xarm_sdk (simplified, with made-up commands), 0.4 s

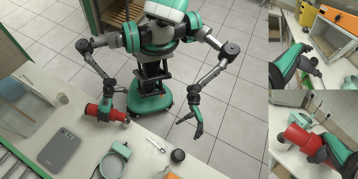R 448 -436 80, 23 -6 -97, 84 -49 23, 48, tips 15 11 124, 20 76 125, 3 71 125, -12 76 122, -28 102 103. L 662 -47 196, 46 -73 -51, -85 -53 0, 96, tips 15 10 124, 21 -103 125, 4 -103 126, -13 -104 121, -28 -103 103. Camera 816 -366 1022, -48 12 -87, 24 97 0
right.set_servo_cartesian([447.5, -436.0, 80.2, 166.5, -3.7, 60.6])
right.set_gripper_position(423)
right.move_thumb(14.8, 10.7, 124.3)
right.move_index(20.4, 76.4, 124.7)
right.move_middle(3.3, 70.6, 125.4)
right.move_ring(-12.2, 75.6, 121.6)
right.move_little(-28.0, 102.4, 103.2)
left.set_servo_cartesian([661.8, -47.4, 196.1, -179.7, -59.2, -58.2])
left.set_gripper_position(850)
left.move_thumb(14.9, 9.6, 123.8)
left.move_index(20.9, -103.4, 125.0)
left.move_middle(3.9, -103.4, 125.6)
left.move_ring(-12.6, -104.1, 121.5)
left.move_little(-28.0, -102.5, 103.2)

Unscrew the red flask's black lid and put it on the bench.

right.set_servo_cartesian([447.3, -436.5, 83.4, 166.9, -1.3, 60.7])
right.set_gripper_position(291)
right.move_thumb(15.7, 42.6, 120.4)
right.move_index(20.2, 55.3, 120.7)
right.move_middle(3.3, 65.5, 123.9)
right.move_ring(-11.7, 69.1, 120.1)
right.move_little(-28.0, 102.2, 103.3)
left.set_servo_cartesian([661.6, -46.9, 196.3, -179.7, -59.2, -58.2])
left.move_thumb(15.0, 9.7, 123.9)
left.move_index(21.0, -103.5, 125.1)
left.move_middle(3.9, -103.2, 125.7)
left.move_ring(-12.7, -104.2, 121.4)
left.move_little(-28.4, -103.0, 103.0)
